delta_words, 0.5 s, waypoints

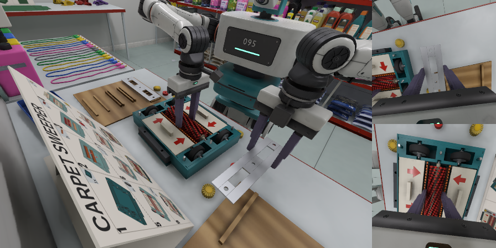R 29 372 457, 0 100 0, -76 0 -65, 49. L 231 329 286, 0 100 0, 65 0 -76, 61. Base. Camera 428, 5 65 76, 100 -8 0

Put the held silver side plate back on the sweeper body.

R down 1 tipaway 0 open 15 L up 1 close 10
